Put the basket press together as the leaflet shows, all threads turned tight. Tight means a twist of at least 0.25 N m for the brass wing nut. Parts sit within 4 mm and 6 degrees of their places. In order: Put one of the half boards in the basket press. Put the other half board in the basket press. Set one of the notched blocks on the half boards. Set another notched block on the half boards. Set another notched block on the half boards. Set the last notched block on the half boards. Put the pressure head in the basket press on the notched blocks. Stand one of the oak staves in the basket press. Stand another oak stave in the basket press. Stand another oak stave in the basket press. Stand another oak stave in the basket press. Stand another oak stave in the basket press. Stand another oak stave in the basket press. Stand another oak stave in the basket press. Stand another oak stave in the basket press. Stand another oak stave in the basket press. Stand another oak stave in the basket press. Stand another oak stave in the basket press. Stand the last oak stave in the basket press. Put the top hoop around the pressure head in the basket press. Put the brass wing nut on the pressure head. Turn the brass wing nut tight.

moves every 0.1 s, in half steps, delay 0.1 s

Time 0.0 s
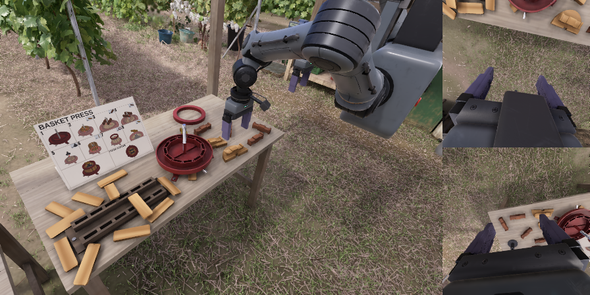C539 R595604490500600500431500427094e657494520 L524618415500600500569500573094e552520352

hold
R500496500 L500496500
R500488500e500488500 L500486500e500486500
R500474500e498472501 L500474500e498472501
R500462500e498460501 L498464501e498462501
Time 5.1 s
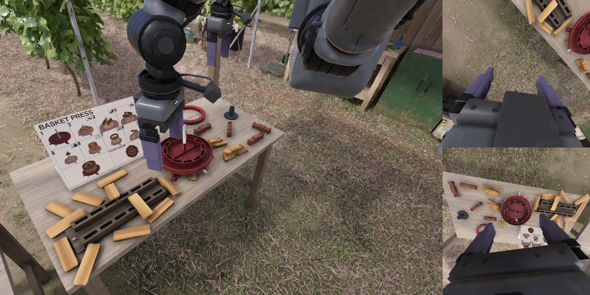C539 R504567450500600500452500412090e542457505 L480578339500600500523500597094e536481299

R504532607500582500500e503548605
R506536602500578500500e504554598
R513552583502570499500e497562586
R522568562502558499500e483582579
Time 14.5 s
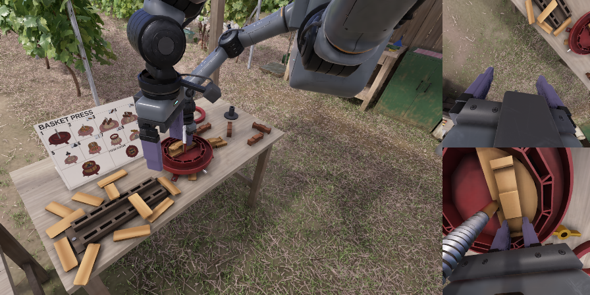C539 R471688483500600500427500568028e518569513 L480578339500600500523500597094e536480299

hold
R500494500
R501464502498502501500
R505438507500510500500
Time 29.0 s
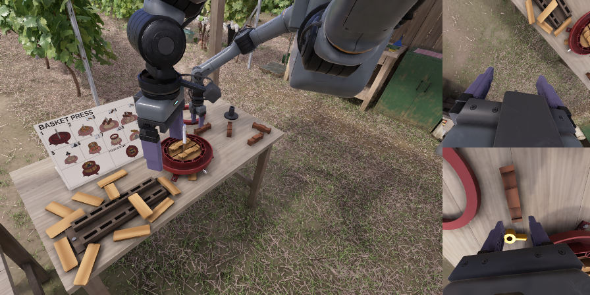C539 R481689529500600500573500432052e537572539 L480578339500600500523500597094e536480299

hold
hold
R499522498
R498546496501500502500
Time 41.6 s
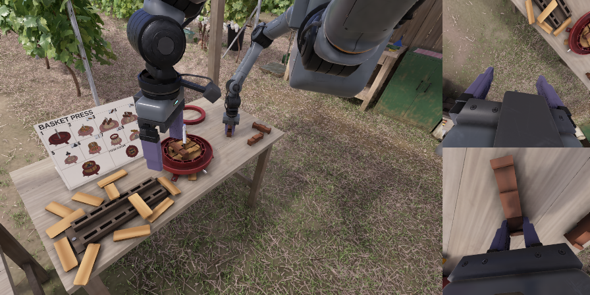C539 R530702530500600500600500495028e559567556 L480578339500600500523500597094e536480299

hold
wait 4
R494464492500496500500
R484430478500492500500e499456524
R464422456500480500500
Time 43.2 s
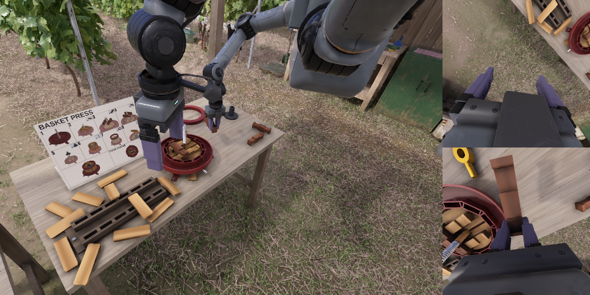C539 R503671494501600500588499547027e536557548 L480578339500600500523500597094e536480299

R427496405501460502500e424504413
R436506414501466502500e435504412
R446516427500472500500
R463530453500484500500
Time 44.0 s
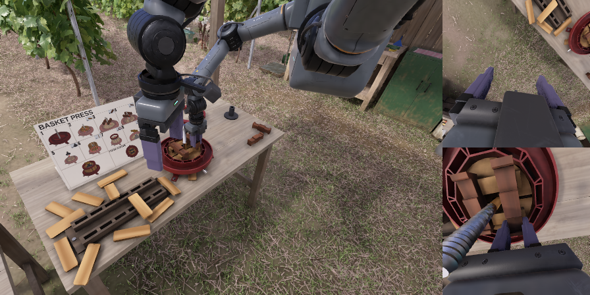C539 R484677468500600500568500573027e516563518 L480578339500600500523500597094e536480299

hold
R501504497498500501500
R500510496
R501516497
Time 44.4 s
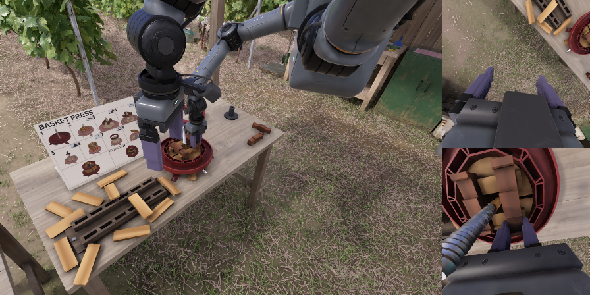C539 R484678468500600500568500573027e516563518 L479578339500600500523500597094e536481299

R501518497
R501518497
R500516500
R500510500
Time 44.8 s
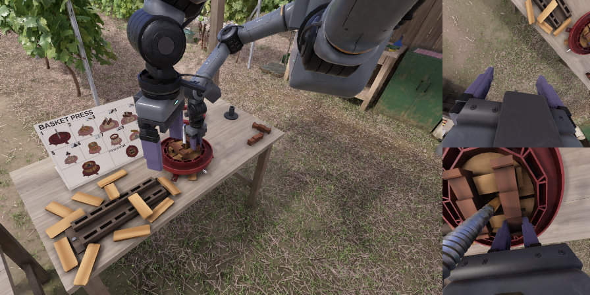C539 R485682468500600500568500573027e517566516 L480578339500600500523500597094e536481299

hold
hold
R498500501500500500510
R500500500500500500509
hold
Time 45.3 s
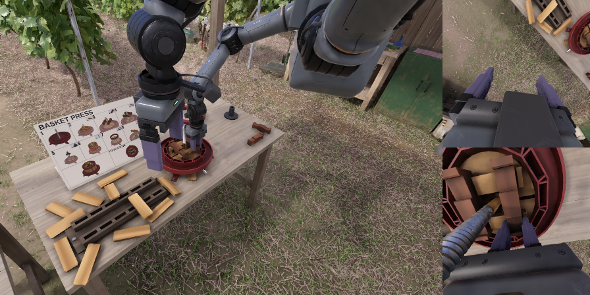C539 R485683468500600500568500573027e517566516 L480578339500600500523500597094e536481299

R500500500
hold
hold
R501482502
R503450503500502500500
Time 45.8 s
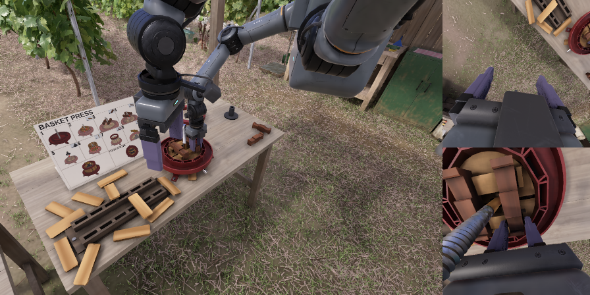C539 R485682468500600500568500573036e517566516 L480578339500600500523500597094e536481299

R521442515500516500500
R556466535500534500500
R586488551499550498516
R599498556499558498500e562504580
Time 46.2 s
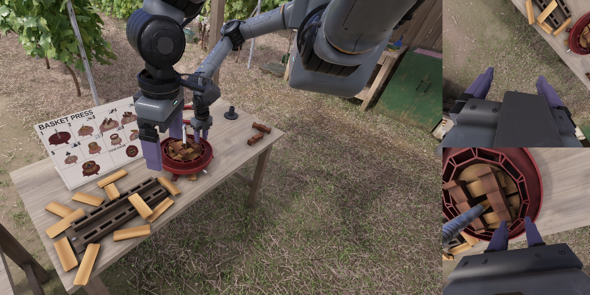C539 R493673473500600500580501560036e520562526 L479578339500600500523500597094e536481299

R600500558500560500500
R600502558500560500500
R601506560499560498500
R599510560499558498500
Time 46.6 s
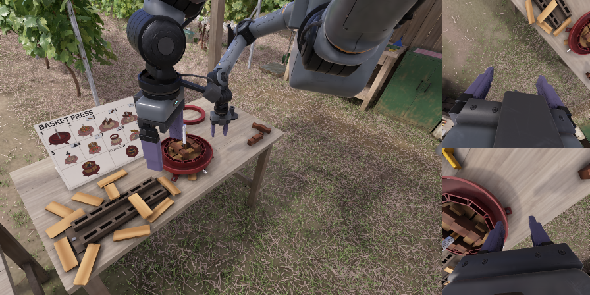C539 R515673486500600499598501518052e535563544 L480578339500600500523500597094e536480299

R598514558500558500500
R598518558500560500500e588490550
R598522558500560500500
R596524557500558500500
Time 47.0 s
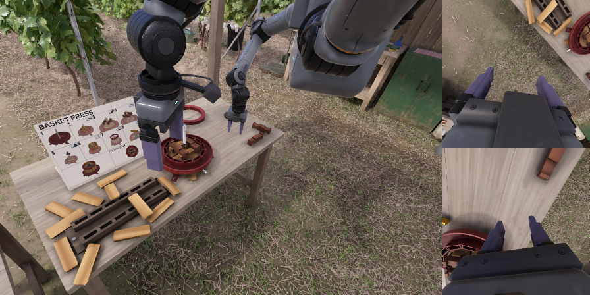C539 R536676500500600500596500472052e555562557 L480578339500600500523500597094e536481299

R598524557499556498500
R592524554500554500500
R572534543500544500500
R543546525500526500500
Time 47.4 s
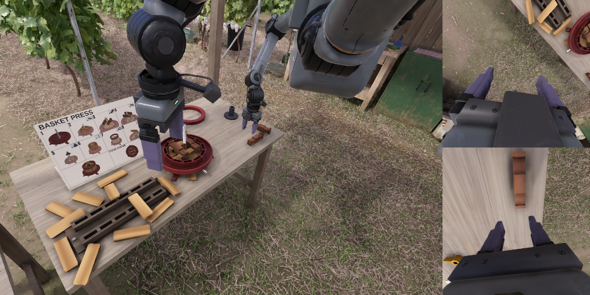C539 R557682512500600500576500435052e575559564 L480578339500600500523500597094e536481299

R515540509500510500500
R503520503
R501504502500500500500
hold
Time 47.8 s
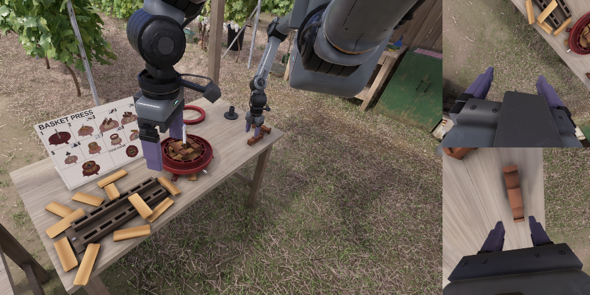C539 R560689515500600500571500429052e578561564 L479578339500600500523500597094e536481299

hold
hold
R501524493
R502546490500502500500
R502546490e479532481
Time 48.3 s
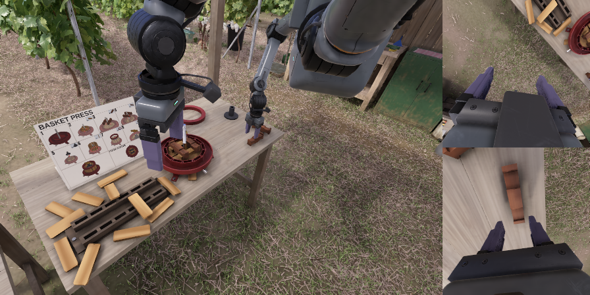C539 R561692514500600500571500429052e578563563 L480578339500600500523500597094e536480299

R501538497e480524484
R500534500
R502530499
R500516500
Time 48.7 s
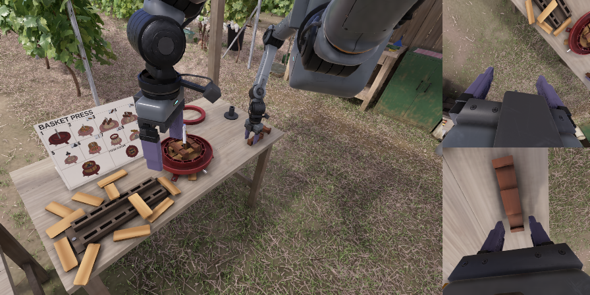C539 R561701513500600500570500429052e574569559 L480578339500600500523500597094e536480299

hold
R500500500
R500500500500500500460
R500502500500500500460
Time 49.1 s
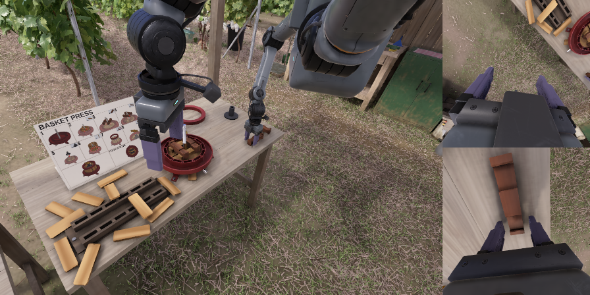C539 R561702513500600500570500429052e574570558 L480578339500600500523500597094e536480299

R499502503500500500460
R500500500500500500460
R500500500500500500465
hold
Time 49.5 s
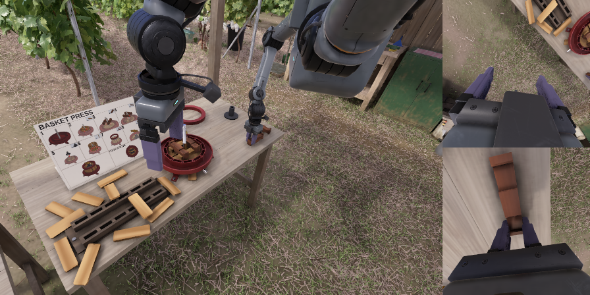C539 R561702513500600500570500429027e574570558 L480578339500600500523500597094e536480299

hold
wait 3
R497466493500492500500
R490434480500480500500
R474428459500456500500
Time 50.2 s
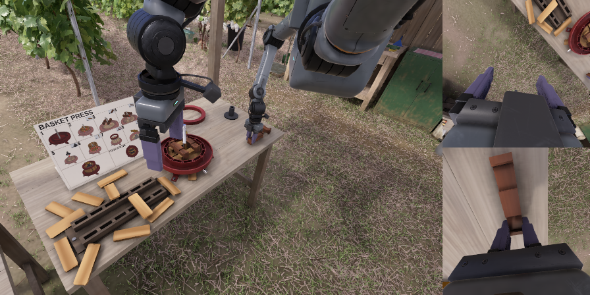C539 R560697512500600500573500432027e574569559 L480578339500600500523500597094e536481299

R461440434500430500500e450492495
R455444419500418500500
R453446420502416499500
R454446422502416499500
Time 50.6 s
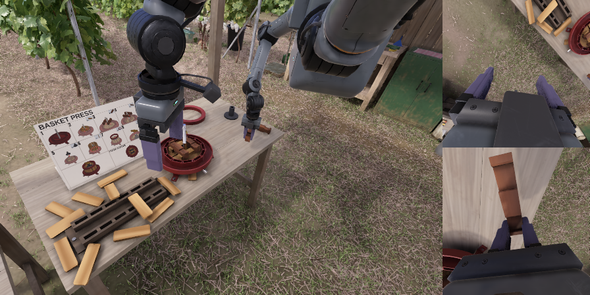C539 R552683497500600500598500478027e566566559 L479578339500600500523500597094e536481299

R453446420500416500500e405506455
R452446422499414498500e399500445
R450450428501414497500e401496440
R443458437500416500500e409486438
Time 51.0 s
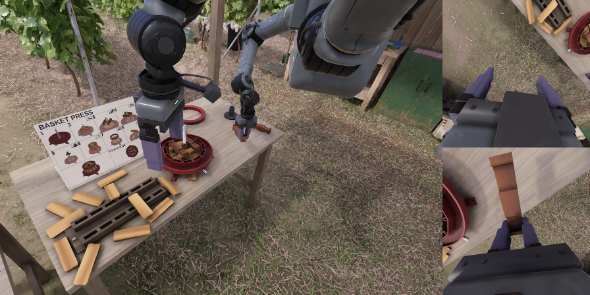C539 R542672480500600500590500543027e546567550 L479578339500600500523500597094e536480299

R438468450500416500500e420478445
R429478469500416500500e434468456
R419486482500418500500
R413494493500418500500
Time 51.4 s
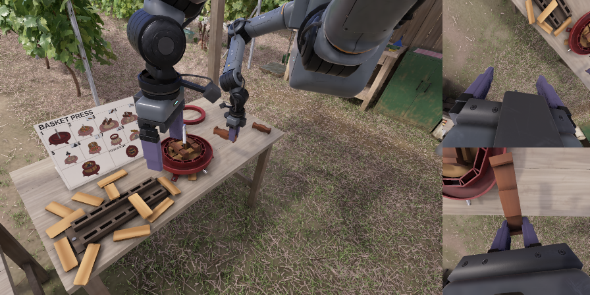C539 R527665470500600500546500589027e528562537 L480578339500600500523500597094e536480299

R410498499500416500500
R409498501500414500500
R407500500500414500500
R407500500498416501500e462462462
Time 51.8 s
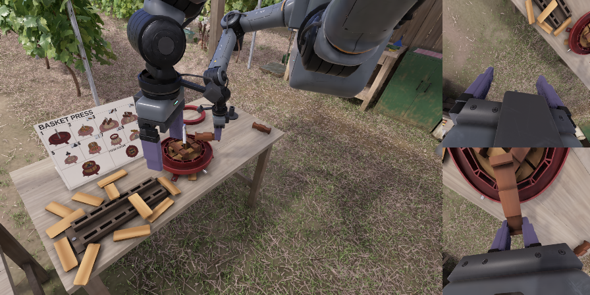C539 R507665470501600500483500599027e519555531 L480578339500600500523500597094e536480299

R409500501499418503500
R422506507501430502500
R438516508500448500500
R457528512498470501500e497518484
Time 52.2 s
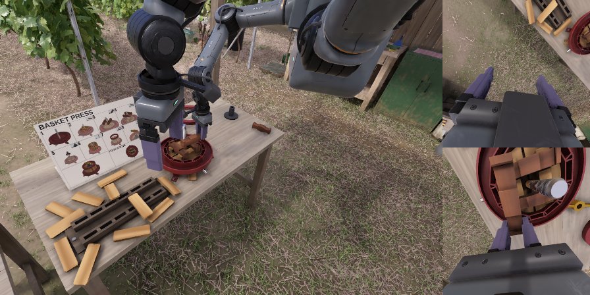C539 R489666470500600500433500574027e512548522 L479578339500600500523500597094e536481299

R474536515e510534498
R491526510e509528501
hold
hold
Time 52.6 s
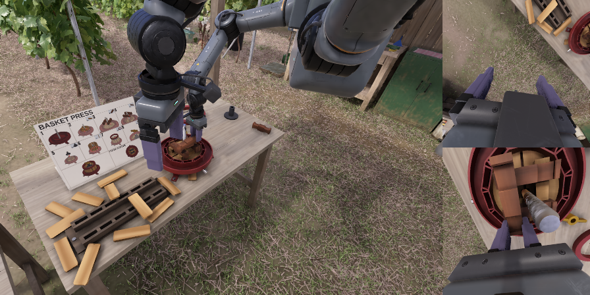C539 R484672472500600500427500568027e513553519 L480578339500600500523500597094e536480299

R501498502
R503500501
R504506498
R504510494
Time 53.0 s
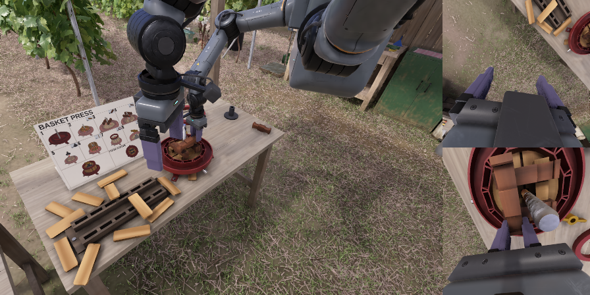C539 R484672472500600500427500568027e513553520 L480578339500600500523500597094e536480299

R504514494
R502518499
R500520500
R499518498
